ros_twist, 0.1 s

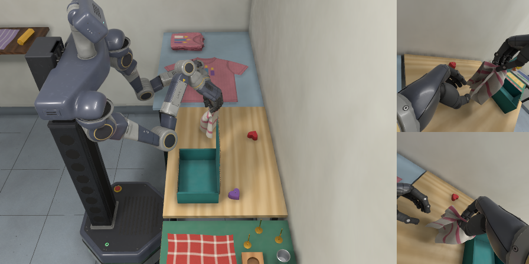R 487 109 185, 0 0 -100, 99 -14 0, 0, tips 16 44 122, 16 59 126, 3 56 126, -13 49 121, -28 51 109. L 486 211 106, -22 -88 -41, -97 26 -2, 25, tips 15 -27 124, 21 -66 125, 4 -68 125, -12 -69 121, -28 -71 109. Base. Camera 427 -1057 1178, 0 71 -70, 100 -1 -1

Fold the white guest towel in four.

right_twist: {linear: {x: 0.000, y: 0.000, z: 0.000}, angular: {x: 0.00, y: 0.00, z: 0.00}}
right_gripper: {position: 0.000}
right_thumb: {thumb_x: 0.000, thumb_y: 0.000, thumb_z: 0.000}
right_index: {index_x: 0.000, index_y: 0.000, index_z: 0.000}
right_middle: {middle_x: 0.000, middle_y: 0.000, middle_z: 0.000}
right_ring: {ring_x: 0.000, ring_y: 0.000, ring_z: 0.000}
right_little: {little_x: 0.000, little_y: 0.000, little_z: 0.000}
left_twist: {linear: {x: -0.029, y: -0.016, z: -0.011}, angular: {x: -0.35, y: 0.10, z: 0.51}}
left_gripper: {position: 0.028}
left_thumb: {thumb_x: 0.000, thumb_y: 0.000, thumb_z: 0.000}
left_index: {index_x: 0.000, index_y: 0.000, index_z: 0.000}
left_middle: {middle_x: 0.000, middle_y: 0.000, middle_z: 0.000}
left_ring: {ring_x: 0.000, ring_y: 0.000, ring_z: 0.000}
left_little: {little_x: 0.000, little_y: 0.000, little_z: 0.000}
cmd_vel: {linear: {x: 0.000, y: 0.000}, angular: {z: 0.00}}
